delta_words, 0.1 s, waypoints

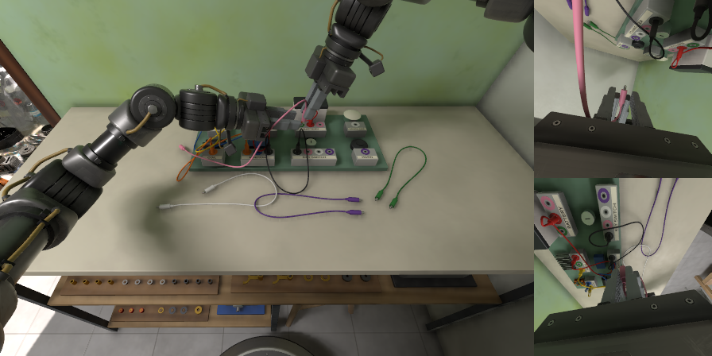R 92 336 477, -34 94 -7, 20 0 -98, 11. L 58 352 466, 94 27 21, -21 -1 98, 27. Base. Camera 536, 0 77 64, 100 0 0

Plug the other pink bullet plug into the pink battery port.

R left 17 down 1 away 4 tipaway 0 close 10 L left 37 up 5 near 3 tipaway 2 tipleft 4 B500500500
